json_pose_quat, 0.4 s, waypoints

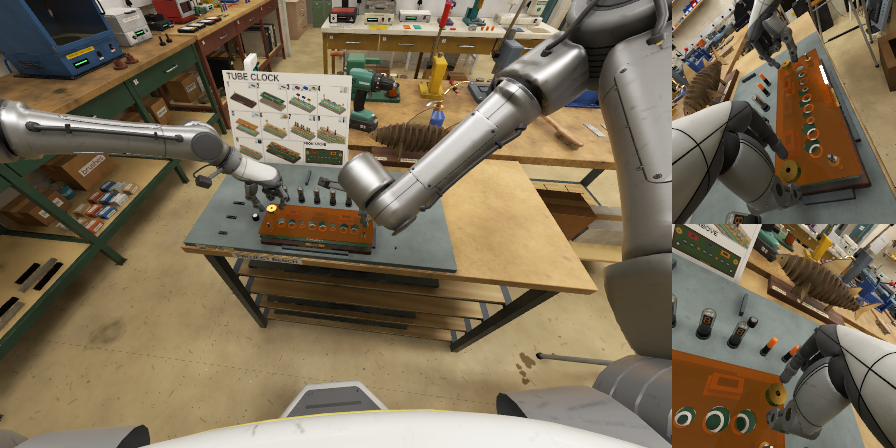R 550 -122 86, 0 0 -100, 84 -54 0, 21, tips 14 24 134, 17 76 135, 7 46 76, -11 45 68. L 602 139 86, 0 0 -100, -14 99 0, 21, tips 14 -24 134, 17 -76 135, 7 -46 76, -11 -45 67. Base. Head -4 50. Camera 133 -5 557, 64 -5 -77, -7 -100 0
{"right": {"position": [0.550, -0.122, 0.086], "rotation": [0.001, 0.877, 0.480, 0.001], "gripper": 0.021, "thumb": [0.014, 0.024, 0.134], "index": [0.017, 0.076, 0.135], "middle": [0.007, 0.046, 0.076], "ring": [-0.011, 0.045, 0.068]}, "left": {"position": [0.602, 0.139, 0.086], "rotation": [0.000, 0.070, -0.998, 0.000], "gripper": 0.021, "thumb": [0.014, -0.024, 0.134], "index": [0.017, -0.076, 0.135], "middle": [0.007, -0.046, 0.076], "ring": [-0.011, -0.045, 0.067]}, "base": [0.000, 0.000, 0.000], "head": [-0.071, 0.868]}

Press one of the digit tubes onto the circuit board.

{"right": {"position": [0.555, -0.154, 0.134], "rotation": [0.001, 0.846, 0.533, 0.000], "middle": [0.007, 0.047, 0.080], "ring": [-0.011, 0.044, 0.071]}, "left": {"position": [0.613, 0.143, 0.106], "rotation": [0.001, 0.136, -0.991, 0.001], "thumb": [0.015, -0.025, 0.134], "middle": [0.007, -0.047, 0.080], "ring": [-0.011, -0.044, 0.071]}}
